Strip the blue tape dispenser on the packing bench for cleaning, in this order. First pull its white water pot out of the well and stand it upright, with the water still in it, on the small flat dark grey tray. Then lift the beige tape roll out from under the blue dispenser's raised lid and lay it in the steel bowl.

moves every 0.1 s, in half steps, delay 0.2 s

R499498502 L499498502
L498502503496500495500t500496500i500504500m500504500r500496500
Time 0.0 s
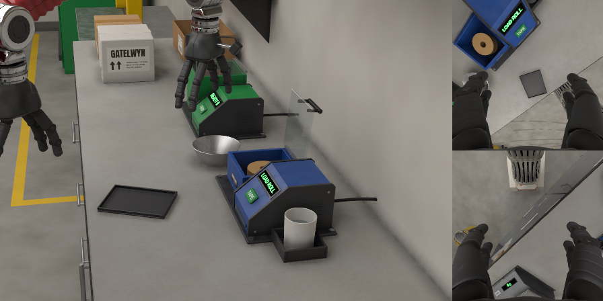C524 R416618506500600500553500585126t518426647i518574647m482574647r482426647e365570443 L493620603500600500447500415126t518574647i518426647m482426647r482574647e429549653

L498510506489500487500t500493500i500508500m500508500r500492500
L500518510482500480500t500490500i500510500m500510500r500490500
L501522513476500475500t500490500i500510500m500510500r500490500
L501524513477500474500t500491500i500510500m500510500r500490500
L502522511481500479500t500494500i500510500m500510500r500490500
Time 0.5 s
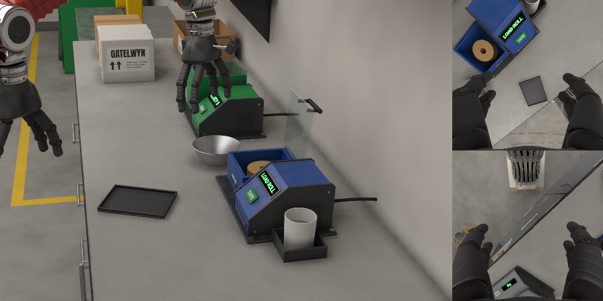C524 R416618507500600500553500585126t518426647i518574647m482574647r482426647e365570443 L493623604511599490447498415113t518565647i518436647m482436647r482564647e426554661

L503522507484500481500t500495500i500511500m500511500r500489500e481614550
L504522498486502482500t500494500i500504500m500504500r500496500e483580534
L506522499488502486500t500493500i500504500m500504500r500496500e478504516
L505520506489500487500t500498500e472462512
L504520508489500487500t500496501i500516500m500516500r500484500
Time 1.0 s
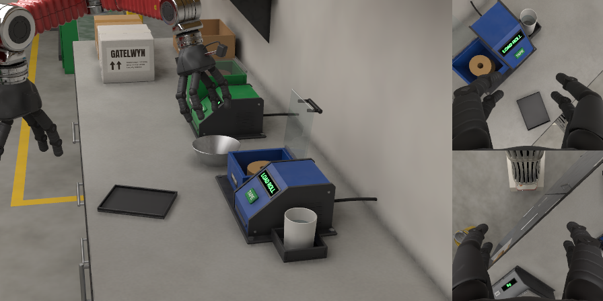C524 R416618507500600500553500585126t518426647i518574647m482574647r482426647e365570443 L496630605530591473445493417088t518552647i518449647m482449647r482551647e417576677

L514532505494502488500t500502500i500502500m500502500r500498500
L534554500500508490500t500498500
R500498500 L544558490505512494500t500498499
L543538482508512496500e541642480
L538522478508510496500e539638466
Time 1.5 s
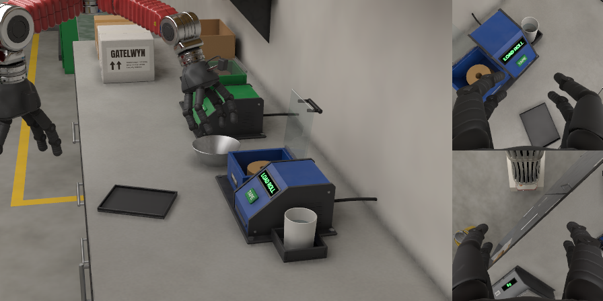C524 R416618507500600500553500585126t518426647i518574647m482574647r482426647e365570443 L501640605537587467441495419081t518551647i518453647m482453647r482547647e416577678

L536514474508510496500e537612455
L540516472511512495500
L555518458515518493500
L566516446517524493500
L570514437520526492500
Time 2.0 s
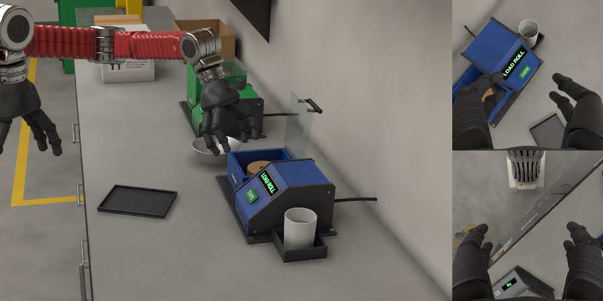C524 R416618507500600500553500585126t518426647i518574647m482574647r482426647e365570443 L514648597536589471430505428081t518549647i518452647m482452647r482548647e430613663

L572514434522528494500
L572516434522528494500
L573518432521526495500
L571524433518522496500
L564528442514518495500
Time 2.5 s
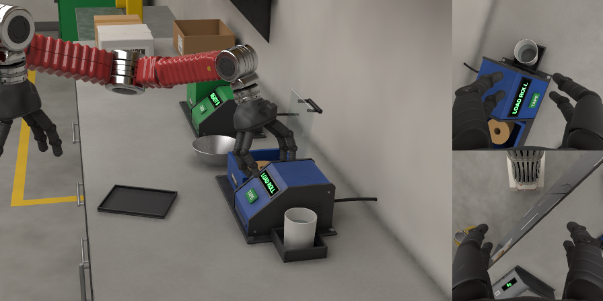C524 R416618507500600500553500585126t518426647i518574647m482574647r482426647e365570443 L534653579533592479415519451081t518549647i518452647m482452647r482548647e447618633

L549532459508512496500
L537532472505506496500
L522526486
L512520494
L507512497
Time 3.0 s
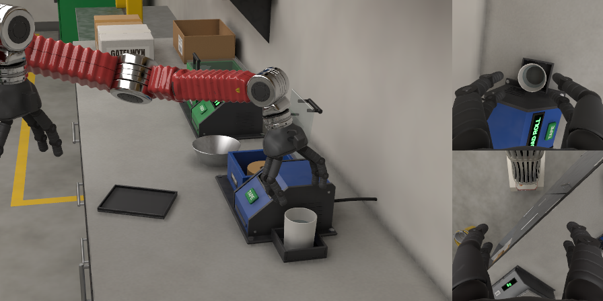C524 R416618506500600500553500585126t518426647i518574647m482574647r482426647e365570443 L546661568532593483411524462081t518549647i518452647m482452647r482548647e452614612

hold
hold
hold
L499498502
hold
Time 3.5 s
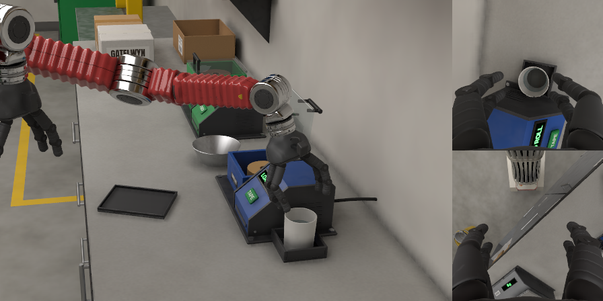C524 R416618506500600500553500585126t518426647i518574647m482574647r482426647e365570443 L548664567533593483411525462081t518549647i518452647m482452647r482548647e452613609

L497502500
L497510500
L497528500
L496546499
L496554499
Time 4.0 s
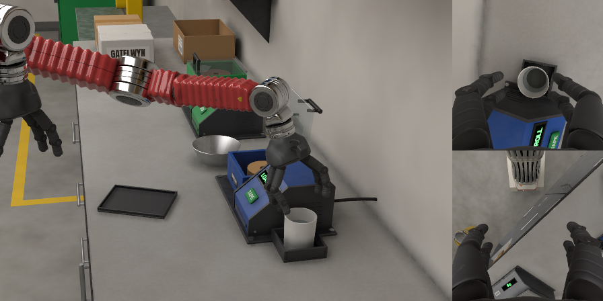C524 R416618506500600500553500585126t518426647i518574647m482574647r482426647e365570443 L548667567533593483411525462081t518549647i518452647m482452647r482548647e452615608

L497548500
L497538500
L497528500
L499516502
L499508502
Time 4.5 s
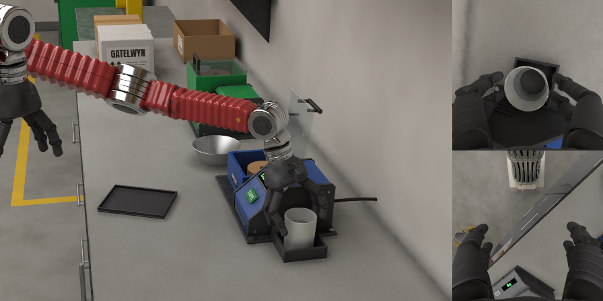C524 R416618506500600500553500585126t518426647i518574647m482574647r482426647e365570443 L547680567533593483411525462081t518549647i518452647m482452647r482548647e451619605

hold
hold
L499496502
hold
hold
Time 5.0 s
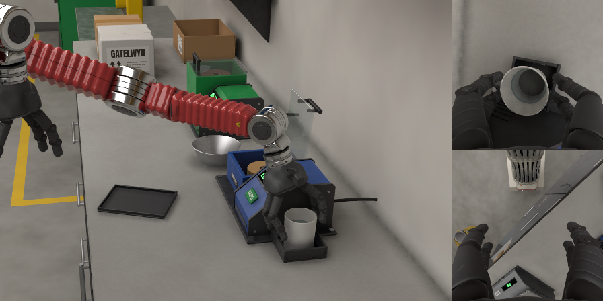C524 R416618506500600500553500585126t518426647i518574647m482574647r482426647e365570443 L547682567533593483411525462081t518549647i518452647m482452647r482548647e451619605

hold
hold
L497494500
L496492502
hold
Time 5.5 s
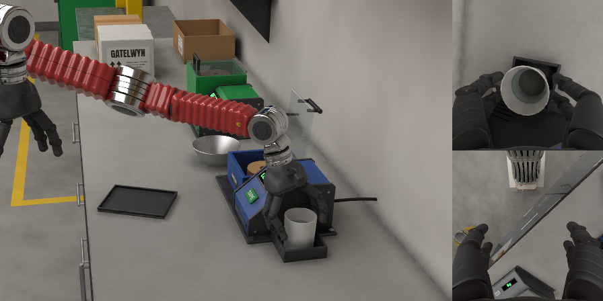C524 R416618506500600500553500585126t518426647i518574647m482574647r482426647e365570443 L547681567533593483411525462081t518549647i518452647m482452647r482548647e451619605

L499496502
hold
Lt500498500i500501500m500501500r500499500
Lt500494500i500504500m500504500r500496500
hold
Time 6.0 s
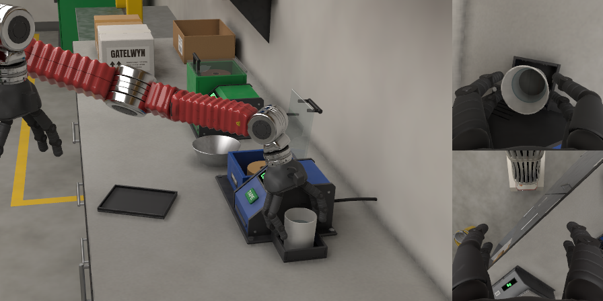C524 R416618506500600500553500585126t518426647i518574647m482574647r482426647e365570443 L547681567533593483411525462081t518549647i518452647m482452647r482548647e451619605

Li500505500m500505500r500495500
Lt500496500i500505500m500505500r500495500
Lt500496500i500505500m500505500r500495500
Lt500495500i500505500m500505500r500495500
Lt500495500i500501500m500505500r500495500
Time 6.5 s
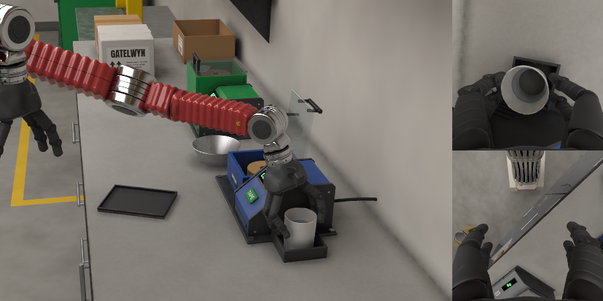C524 R416618506500600500553500585126t518426647i518574647m482574647r482426647e365570443 L547681567533593483411525462066t518540647i518458647m482459647r482541647e451619605

Lt500495500i500499500m500505500r500495500
Lt500495500i500499500m500505500r500500499
Lt500495500m500505500r500501500
Lt500498500i500504500m500503500r500496500
Lt500494499i500510499m500510498r500489499
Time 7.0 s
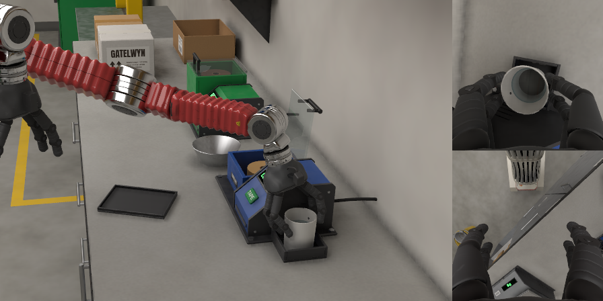C524 R416618506500600500553500585126t518426647i518574647m482574647r482426647e365570443 L547681567533593483411525462061t518535647i518458647m482463647r482540647e451619605

Lt500489497i500517497m500517496r500483497
Lt500488497i500518497m500519496r500482497
L497490500
L497480500i500516498m500517497
L499464502
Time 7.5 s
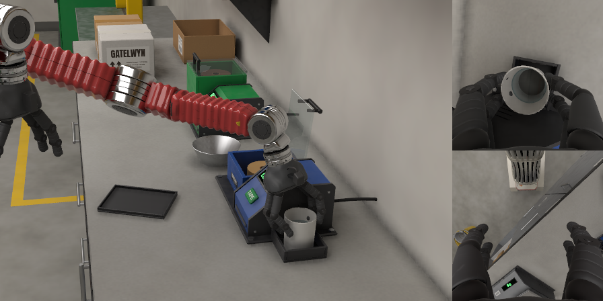C524 R416618506500600500553500585126t518426647i518574647m482574647r482426647e365570443 L547681567533593483411525462057t519534646i518461646m482465646r482538647e451619606

L499446502
L496428502
L493414503
L488404506e505478528
L480400510e502482531
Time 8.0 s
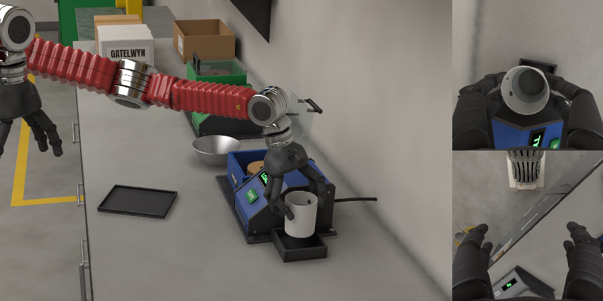C524 R416618506500600500553500585126t518426647i518574647m482574647r482426647e365570443 L547668567533593483411525462057t519534646i518461646m482465646r482538647e452616609

L472400515
L466402517
L458408521
L447410526
L439420530
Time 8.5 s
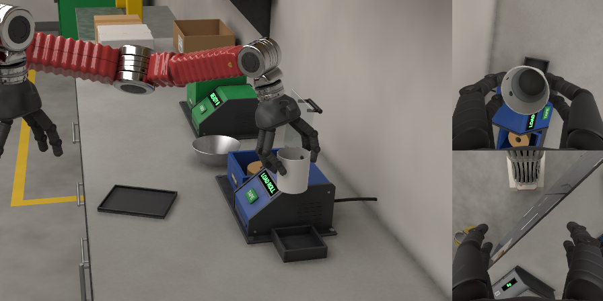C524 R416618506500600500553500585126t518426647i518574647m482574647r482426647e365570443 L539640571534593483411525462057t519534646i518461646m482465646r482538647e452609622

L434430534
L425438539
L419450540e475500566
L414460544
L411472545
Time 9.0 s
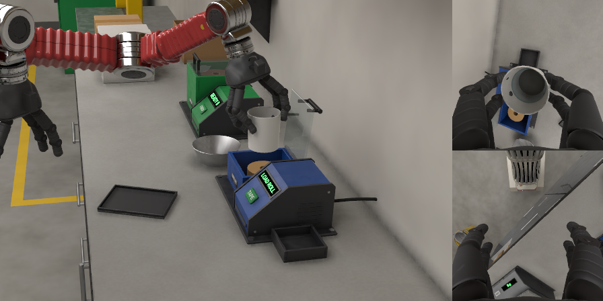C524 R416618506500600500553500585126t518426647i518574647m482574647r482426647e365570443 L521622581534592483411526462057t519534646i518461646m482465646r482538647e447607639

L410484546
L406496548
L409508548
L412518547
L415526542
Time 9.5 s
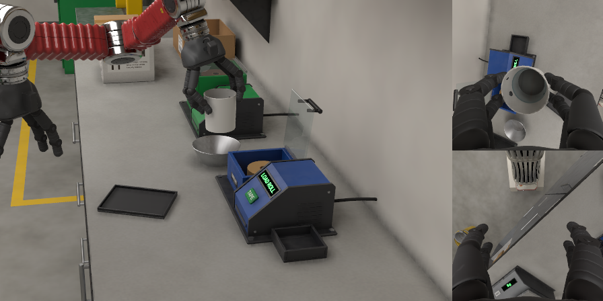C524 R416618506500600500553500585126t518426647i518574647m482574647r482426647e365570443 L497620593534592484411526462057t519534646i518461646m482465646r482538647e434603662

L422530537
L424540537
L424548537e405378547
L426556538e415406530
L429562537
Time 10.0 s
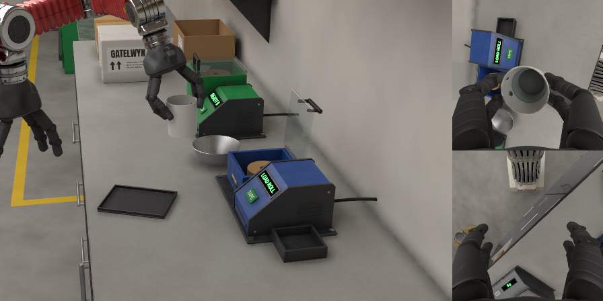C524 R416618506500600500553500585126t518426647i518574647m482574647r482426647e365570443 L476631604534593484411526462057t519534646i518461646m482465646r482538647e410576681

L435568535
L441572531
L446576527
L450580525
L458582521
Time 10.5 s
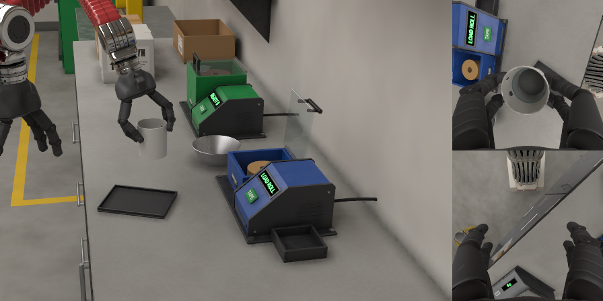C524 R416618506500600500553500585126t518426647i518574647m482574647r482426647e365571443 L459650612534593483411525462057t519534646i518461646m482465646r482538647e396563684

L469576515
L477570511
L485556507
L492540504
L496528502
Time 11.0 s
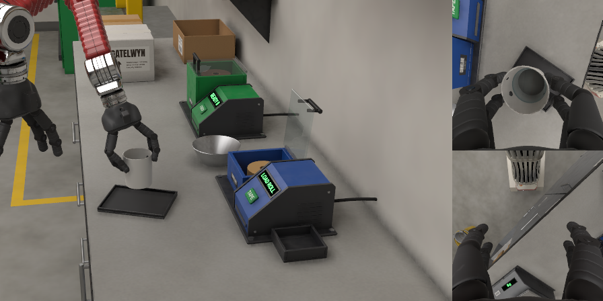C524 R416618507500600500553500585126t518426647i518574647m482574647r482426647e365571443 L451670616533593483411525462057t519534646i518461646m482465646r482538647e399566684

L497516500
L500504500
L500500500
hold
hold
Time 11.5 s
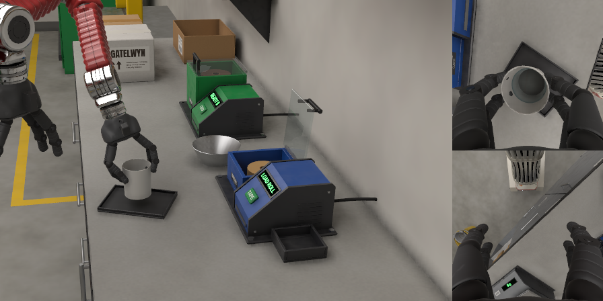C524 R416618506500600500553500585126t518426647i518574647m482574647r482426647e365571443 L451676616533593483411525462057t519534646i518461646m482465646r482538647e402571684

hold
L499500502
L499506502
L497514500
L498518499
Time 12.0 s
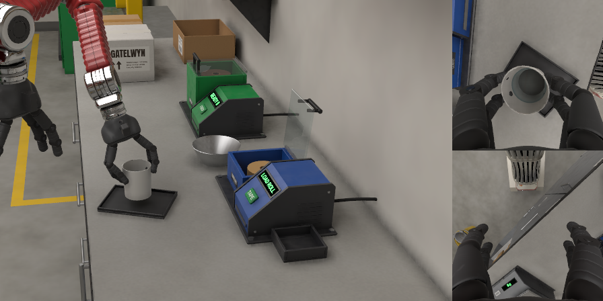C524 R416618506500600500553500585126t518426647i518574647m482574647r482426647e365571443 L451677616533593483411525462057t519534646i518461646m482465646r482538647e403571684

L500516500
L499512502
L499504502
hold
L498498499
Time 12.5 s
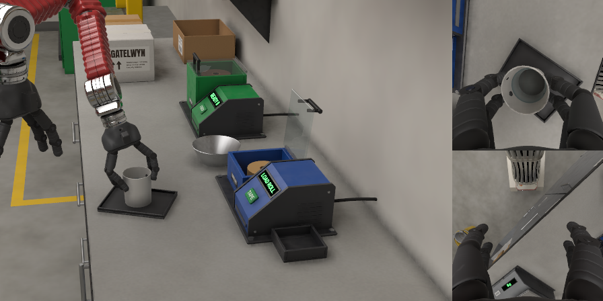C524 R416618507500600500553500585126t518426647i518574647m482574647r482426647e365571443 L451682616533593483411525462057t519534646i518461646m482465646r482538647e405574684

hold
hold
Lt500491498i500512499m500513498r500487498
L499496502t500497500i500504500m500504500r500495500
L499494502t500501500i500499500m500499500r500501500
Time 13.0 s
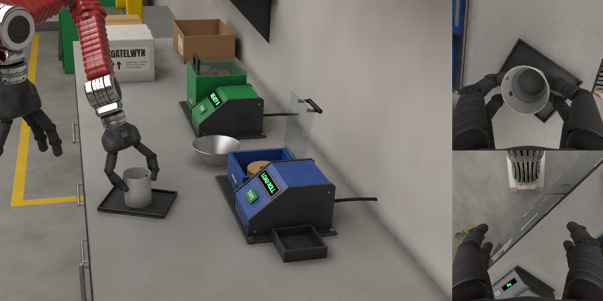C524 R416618506500600500553500585126t518426647i518574647m482574647r482426647e365571443 L451682616533593483411525462057t519534646i518461646m482465646r482538647e405574684

L500492500
L500494500t500501500r500501500
Li500499500m500499500
Lt500503500i500497500m500497500r500503500
Lt500509500i500493500m500492500r500506500
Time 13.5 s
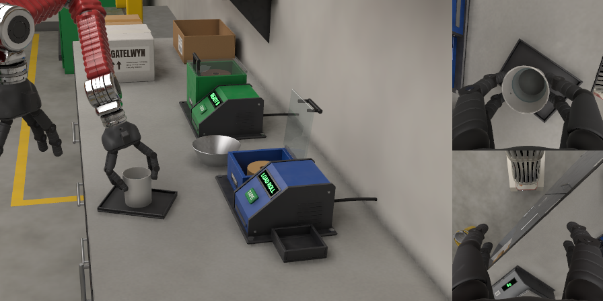C524 R416618506500600500553500585126t518426647i518574647m482574647r482426647e365571443 L451681616533593483411525462061t519536647i518459647m482463647r482540647e405574684

Lt500511500i500490500m500490500r500509500
Lt500511500i500489500m500489500r500511500
Lt500511500i500489500m500489500r500511500
Lt500509500m500491500r500509500
Lr500504500
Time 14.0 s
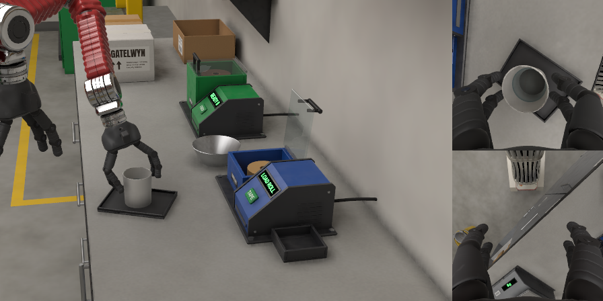C524 R416618506500600500553500585126t518426647i518574647m482574647r482426647e365571443 L451681616533593483411525462085t519548647i518447647m482452647r482550647e404574684

Li500500499
Li500502500
L499488502
L497478500
L498458499
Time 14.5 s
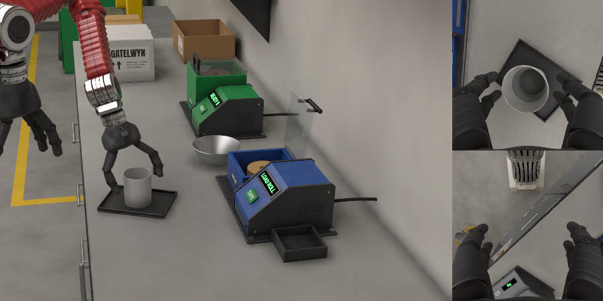C524 R416618507500600500553500585126t518426647i518574647m482574647r482426647e365571443 L451680616533593483411525462096t519556647i518444647m482445647r482556647e404573684

L500440500
L510428503e468460504
L524428508499496502500
L551432515501488506500
L575442519500484510500
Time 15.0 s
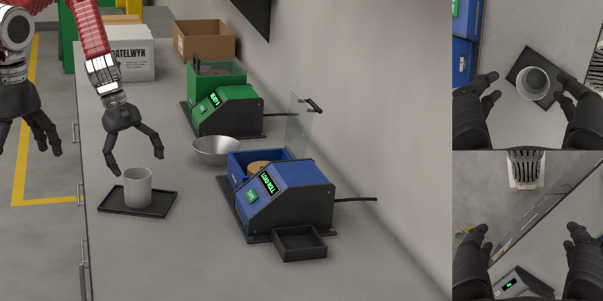C524 R416618506500600500553500585126t518426647i518574647m482574647r482426647e365570443 L453665617533593483412524460095t519556647i518444647m482445647r482556647e397564685

L589456520499480512500
L594466523499476512500
L597476523501476513500
L602482526501476513500
L605488526501474513500
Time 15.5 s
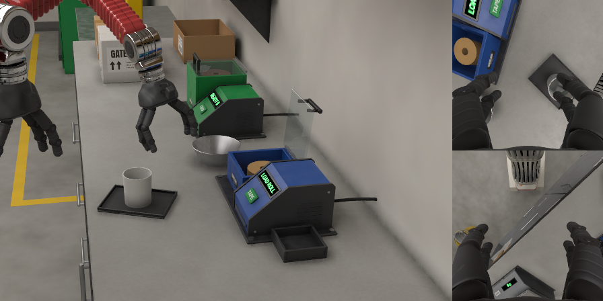C524 R416618506500600500553500585126t518426647i518574647m482574647r482426647e365570443 L474654622526596489418516446096t519556647i518444647m482444647r482556647e402567683

L603492525502474511500
L605496526502474511500
L602500526500476510500
L597508526500476510500
L591512524503478510500e572566417
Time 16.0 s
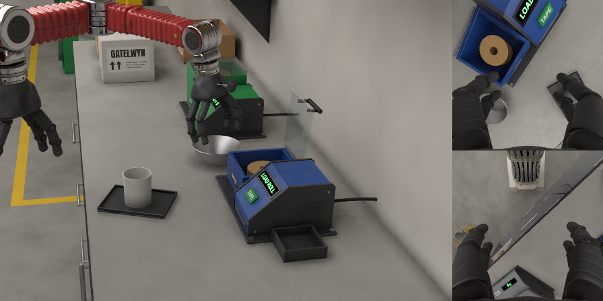C524 R416618507500600500553500585126t518426647i518574647m482574647r482426647e365570443 L505652630514599493433505426095t519556647i518444647m482444647r482556647e424597673

L584516521504480508500
L576520518504482505500
L564526517504486505500
L548532515503492502500
L532530511504496498500
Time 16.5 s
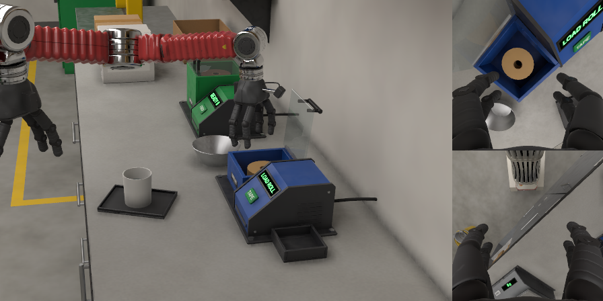C524 R416618506500600500553500585126t518426647i518574647m482574647r482426647e365570443 L526659635505600494446498416095t519556647i518444647m482444647r482556647e442608649

L517524507
L508516506
L502508504
L500502503
hold
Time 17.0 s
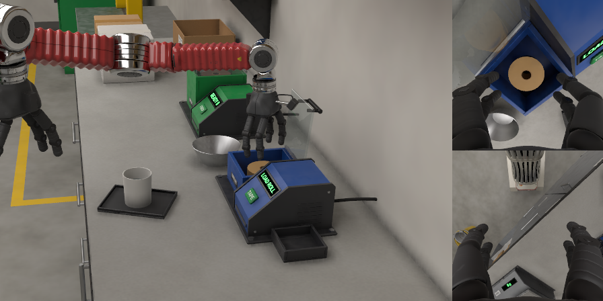C524 R416618506500600500553500585126t518426647i518574647m482574647r482426647e365570443 L531665636506600496448499415095t519556647i518444647m482444647r482556647e446609642

hold
hold
L499506502
L499518502
L500534500
L500546500
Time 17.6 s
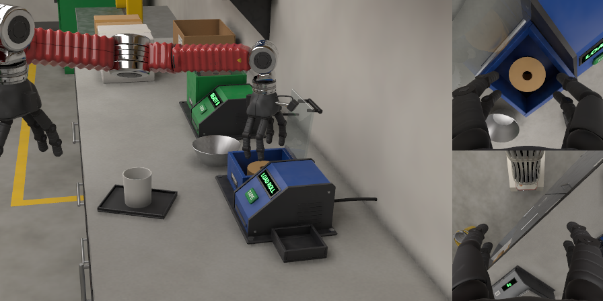C524 R416618506500600500553500585126t518426647i518574647m482574647r482426647e365570443 L531667636506600496448500415095t519556647i518444647m482444647r482556647e446610642

L499550502
L499542502
L499532502
L499520502
L499510502
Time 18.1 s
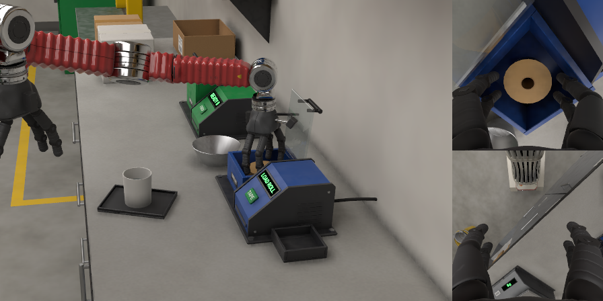C524 R416618506500600500553500585126t518426647i518574647m482574647r482426647e365570443 L531679636506600496448500415095t519556647i518444647m482444647r482556647e446614638

hold
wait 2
Lt500497500i500503500m500503500r500498500
Lt500495500i500505500m500504500r500496500
Lm500504500
Lt500497500i500505500m500505500r500496500
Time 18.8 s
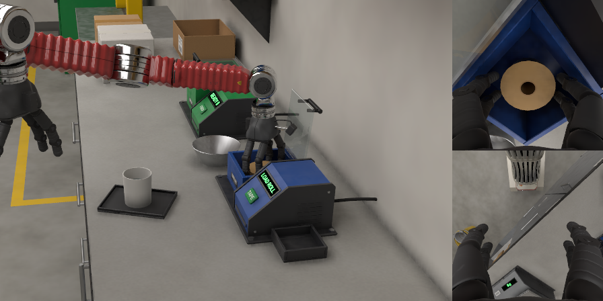C524 R416618506500600500553500585126t518426647i518574647m482574647r482426647e365570443 L531681637506600496448500415095t519555647i518445647m482445647r482556647e446614637

Li500505500m500505500r500496500
Lt500498500i500505500m500505500r500496500
Lt500498500i500505500m500505500r500496500
Lt500497500i500500499m500505500r500496500
L498498499t500497500i500499500m500505500r500501500
Lt500499500i500503500m500503500r500498500
Lt500495500i500511500m500510500r500490500
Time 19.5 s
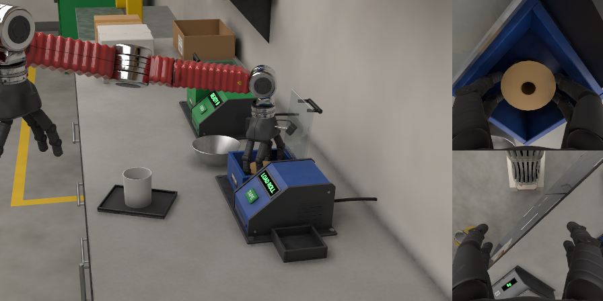C524 R416618506500600500553500585126t518426647i518574647m482574647r482426647e365570443 L531682637506600496448500415081t519549647i518452646m482454647r482549647e446614638

Lt500490500i500518499m500517499r500483499
L499492502t500488500i500518499m500519498r500481499
L499482502
L499462502m500517498
L497440500
L495420504
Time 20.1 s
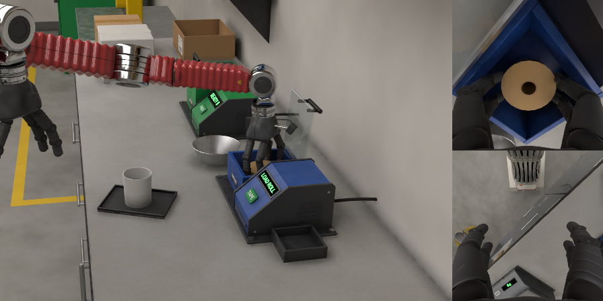C524 R416618506500600500553500585126t518426647i518574647m482574647r482426647e365570443 L532680637506600496448500415077t519548647i518455647m482456647r482548647e446614638

L492408511
L479408529
L464420550
L450438570
L442454581
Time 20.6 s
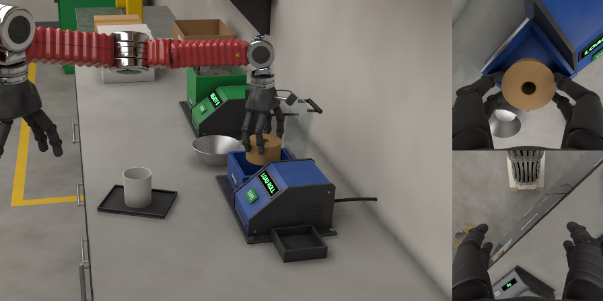C524 R416618506500600500553500585126t518426647i518574647m482574647r482426647e365570443 L530660639506600496448500415077t519548647i518455647m482456647r482547647e444607646

L438472586
L437490590
L437506590
L438518586
L443532580
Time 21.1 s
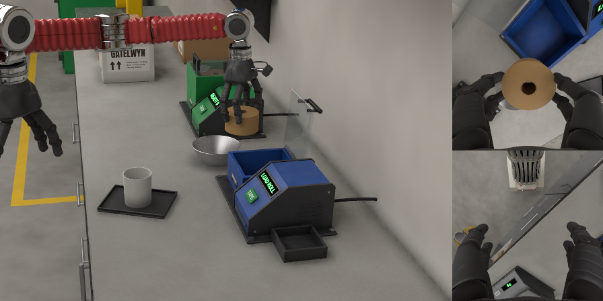C524 R416618506500600500553500585126t518426647i518574647m482574647r482426647e365570443 L513651663506600496448500415077t519548647i518455647m482456647r482547647e426597672

L450544570
L461552554
L474550536
L486542519
L494528508
